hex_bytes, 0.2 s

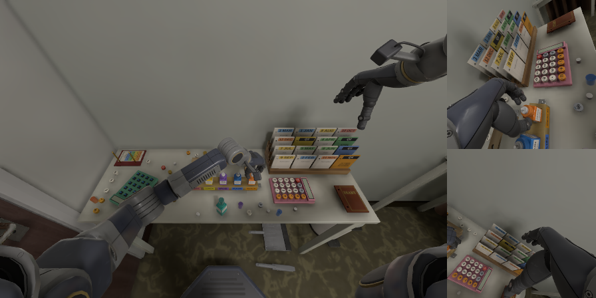R 341 259 371, 0 100 0, 0 0 100, 96, tips 15 -12 123, 21 106 124, 4 106 125, -13 107 122, -28 104 102. L 127 590 387, 0 100 0, -83 1 -56, 35, tips 15 -22 124, 23 -72 125, 6 -71 125, -10 -40 66, -21 -40 59. Base. Head 0 48. Camera 694, 0 74 67, 100 0 0

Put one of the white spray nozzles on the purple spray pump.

8008008008008008000008008008008008008008008008008008008008008008008087FF7897F98067DCA2E800800800800800800800800800800800800800800800800800800800800
